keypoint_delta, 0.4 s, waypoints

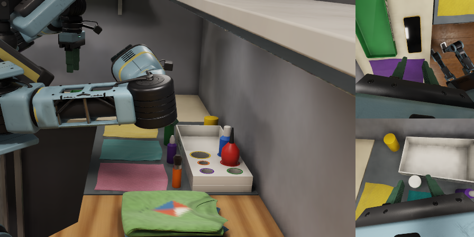R -8 378 1316, 55 79 26, 44 -1 -90, 57. L -342 300 1603, 0 100 0, -19 0 -98, 40. Base. Camera 1239, 1 28 96, 100 -5 0

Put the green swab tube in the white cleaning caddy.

R500500500525500449475501551 L500500500 B500500500
